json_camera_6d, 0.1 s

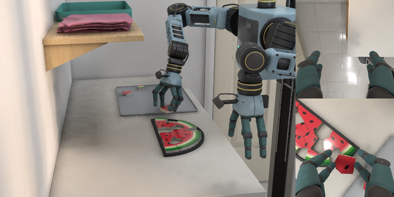R 71 28 1579, -21 97 9, -71 -21 67, 58, tips 19 -37 131, 19 37 131, -19 32 133, -19 -31 133. L 252 111 1034, 2 95 32, -12 -31 94, 112, tips 19 66 131, 19 -66 131, -19 -66 131, -19 66 131. Base. Camera 602, -2 -95 -32
{"right": {"position": [0.071, 0.028, 1.579], "rotation": [-0.670, -0.072, -0.739, -0.714, -0.214, 0.667], "gripper": 0.058, "thumb": [0.019, -0.037, 0.131], "index": [0.019, 0.037, 0.131], "middle": [-0.019, 0.032, 0.133], "ring": [-0.019, -0.031, 0.133]}, "left": {"position": [0.252, 0.111, 1.034], "rotation": [-0.992, 0.059, -0.108, -0.121, -0.314, 0.942], "gripper": 0.112, "thumb": [0.019, 0.066, 0.131], "index": [0.019, -0.066, 0.131], "middle": [-0.019, -0.066, 0.131], "ring": [-0.019, 0.066, 0.131]}, "base": [0.000, 0.000, 0.000]}

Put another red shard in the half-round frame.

{"right": {"position": [0.068, 0.047, 1.519], "rotation": [-0.220, -0.012, -0.975, -0.974, -0.049, 0.221], "gripper": 0.058, "thumb": [0.019, -0.037, 0.131], "index": [0.019, 0.037, 0.131], "middle": [-0.019, 0.017, 0.131], "ring": [-0.019, -0.017, 0.130]}, "left": {"position": [0.252, 0.111, 1.034], "rotation": [-0.992, 0.059, -0.108, -0.121, -0.314, 0.942], "gripper": 0.112, "thumb": [0.019, 0.066, 0.131], "index": [0.019, -0.066, 0.131], "middle": [-0.019, -0.066, 0.131], "ring": [-0.019, 0.066, 0.131]}, "base": [0.000, 0.000, 0.000]}
